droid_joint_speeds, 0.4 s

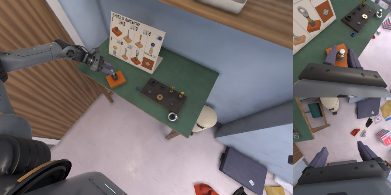R joints -26 130 18 106 -65 30 -53, 448 -437 333, 1 1 -100, 1 -100 -1, 94. L joints 85 80 -117 79 -26 42 -133, 492 491 131, 39 -62 -68, -85 -53 0, 36. Torso joints 561. Base. Head 33 66. Camera 210 32 771, 34 22 -91, 54 -84 0

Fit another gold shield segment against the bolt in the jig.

[0.00, 0.00, 0.00, 0.00, 0.00, 0.00, 0.00, 0.00, 0.30, 0.08, 0.26, 0.61, -0.53, -0.71, 0.60, 0.62, 0.000, 0.000, 0.000, 0.000, 0.00, 0.00]
